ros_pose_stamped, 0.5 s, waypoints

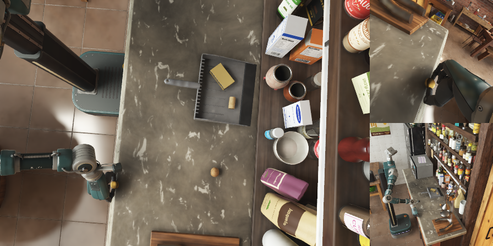R 273 -529 -3, 22 1 -97, -1 -100 -1, 15, tips 17 22 106, 18 62 107, 7 44 67, -10 41 60, -22 40 54. Camera 513 -368 1048, 0 9 -100, 100 8 1
pose: {position: {x: 0.2730, y: -0.5290, z: -0.0025}, orientation: {x: -0.994, y: 0.004, z: -0.113, w: 0.006}}
gripper: {position: 0.0155}
thumb: {thumb_x: 0.0168, thumb_y: 0.0222, thumb_z: 0.1062}
index: {index_x: 0.0179, index_y: 0.0617, index_z: 0.1074}
middle: {middle_x: 0.0066, middle_y: 0.0436, middle_z: 0.0669}
ring: {ring_x: -0.0096, ring_y: 0.0410, ring_z: 0.0599}
little: {little_x: -0.0216, little_y: 0.0403, little_z: 0.0543}

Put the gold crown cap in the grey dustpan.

pose: {position: {x: 0.2994, y: -0.5280, z: 0.0217}, orientation: {x: -0.994, y: -0.010, z: -0.113, w: 0.004}}
gripper: {position: 0.0134}
thumb: {thumb_x: 0.0167, thumb_y: 0.0236, thumb_z: 0.1057}
index: {index_x: 0.0183, index_y: 0.0589, index_z: 0.1060}
middle: {middle_x: 0.0066, middle_y: 0.0443, middle_z: 0.0662}
little: {little_x: -0.0213, little_y: 0.0402, little_z: 0.0544}
